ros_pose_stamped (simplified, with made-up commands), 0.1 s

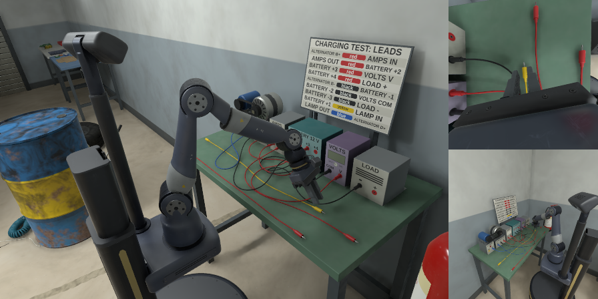R 448 -284 54, 13 -48 -87, -97 -26 0, 19. Base. Camera -215 -815 723, 45 75 -48, 82 -56 -10
pose: {position: {x: 0.4478, y: -0.2843, z: 0.0545}, orientation: {x: 0.766, y: -0.590, z: 0.205, w: 0.156}}
gripper: {position: 0.0186}
base: {forward: 0.0000, left: 0.0000, turn_left: 0.000}

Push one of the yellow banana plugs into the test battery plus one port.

pose: {position: {x: 0.4483, y: -0.2842, z: 0.0512}, orientation: {x: 0.758, y: -0.599, z: 0.200, w: 0.162}}
